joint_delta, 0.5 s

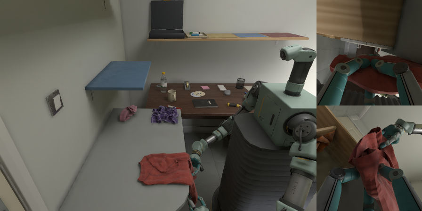R joints 14 19 -39 73 -67 48 37, 464 21 633, 35 93 -9, -31 20 93, 3, tips 0 -11 144, 8 3 145, -8 2 145. L joints 31 42 -73 60 -19 66 -117, 471 171 631, 33 -94 -9, 62 15 77, 3, tips 0 12 145, 9 -2 146, -8 -3 146. Torso joints 269. Base. Camera 600 808 1543, 6 -88 -48, -100 -5 -2

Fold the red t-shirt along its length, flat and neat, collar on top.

R483522484558503461604515t500518489i473486478m527487478 L485537494573529458564517t500481488i471515476m529515476
